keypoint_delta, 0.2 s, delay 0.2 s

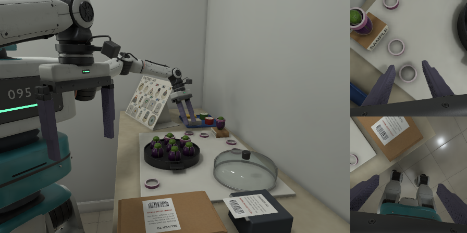R -191 197 467, 0 100 0, -52 0 -85, 128. L 86 367 1177, 34 91 -26, -59 -1 -80, 59. Base. Camera 455, 1 28 96, 100 -2 0

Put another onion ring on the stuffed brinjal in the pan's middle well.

R500500500500500500500500500 L502501505501501503500500503 B500500500
